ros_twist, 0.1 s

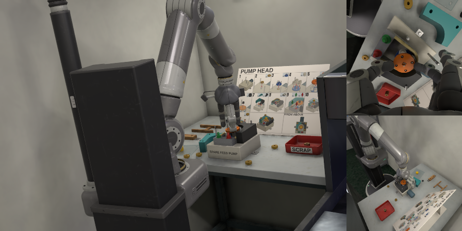R 570 -18 98, 0 0 -100, 91 42 0, 46, tips 0 -36 159, 30 96 176, 0 33 160, -30 94 177. Camera -987 -661 597, 84 48 -24, 46 -87 -16

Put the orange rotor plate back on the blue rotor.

twist: {linear: {x: 0.000, y: 0.000, z: 0.000}, angular: {x: 0.00, y: 0.00, z: 0.00}}
gripper: {position: 0.031}
thumb: {thumb_x: 0.000, thumb_y: -0.020, thumb_z: 0.010}
index: {index_x: 0.000, index_y: 0.000, index_z: 0.000}
middle: {middle_x: 0.000, middle_y: 0.040, middle_z: 0.010}
ring: {ring_x: 0.000, ring_y: 0.000, ring_z: 0.000}
